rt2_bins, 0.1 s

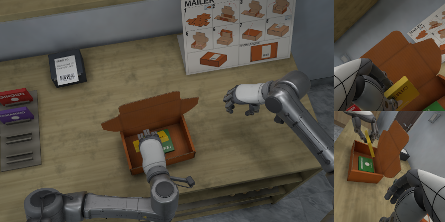R 607 -399 171, 0 0 -100, 52 86 0, 36, tips 14 25 134, 25 77 135, 6 77 135, -11 78 131. L 567 -98 152, 54 6 -84, -84 -6 -54, 9, tips 16 -36 134, 25 -62 136, 6 -61 135, -11 -59 132. Base. Camera 162 -68 1298, 40 -8 -91, -20 -98 0

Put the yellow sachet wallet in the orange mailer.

0 128 128 128 128 128 128 166 128 128 128 128 128 128 128 128 128 128 128 128 135 125 117 127 123 130 255 128 128 128 128 128 128 128 128 128 128 128 128 128 128 128
